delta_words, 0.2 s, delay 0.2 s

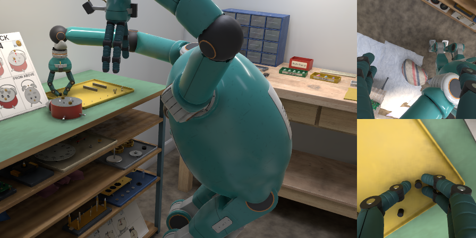R -455 538 1657, -1 100 0, -95 -1 -33, 16, tips 0 -17 146, 12 16 147, -12 16 147. L -130 231 991, 0 100 0, 11 0 99, 126, tips 0 75 145, 12 -74 147, -12 -74 147. Base. Camera 559, 2 36 93, 100 -6 0

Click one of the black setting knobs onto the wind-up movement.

R right 0 close 11t500505500i500495500m500494500 L right 0 B500500500
